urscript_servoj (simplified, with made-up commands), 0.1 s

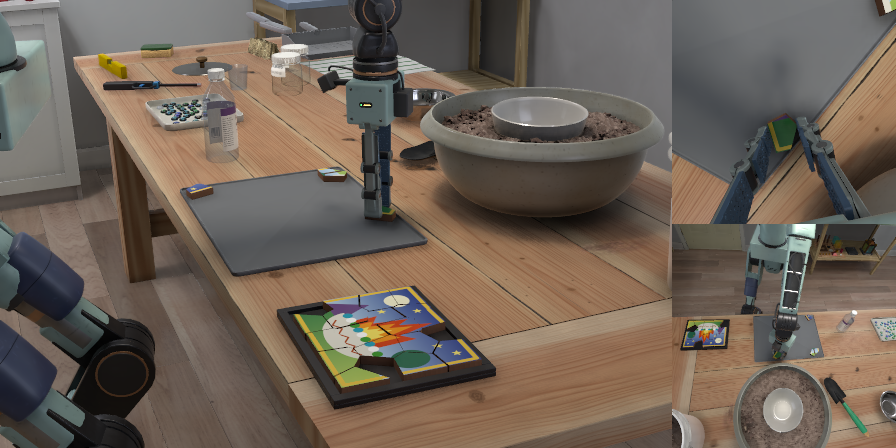R joints -20 58 -10 90 16 33 28, 553 124 34, 0 0 -100, 43 90 0, 35. Torso joints 270. Base. Camera 359 -1178 510, 9 93 -37, 99 -11 -3
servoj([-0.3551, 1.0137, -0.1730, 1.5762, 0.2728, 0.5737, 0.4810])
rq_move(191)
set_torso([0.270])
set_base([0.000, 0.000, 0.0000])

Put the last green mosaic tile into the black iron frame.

servoj([-0.3590, 0.9854, -0.1783, 1.5875, 0.2690, 0.5907, 0.4835])
rq_move(205)
